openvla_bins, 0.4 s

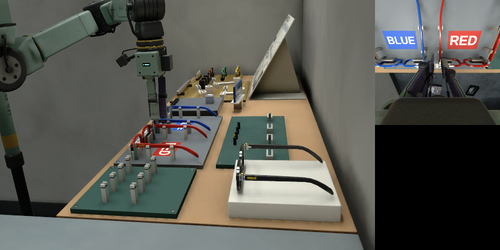R -75 -33 924, 7 95 30, -21 31 -93, 16. Camera 1119, -7 -95 -30

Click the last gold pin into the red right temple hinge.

176 128 104 127 128 128 34
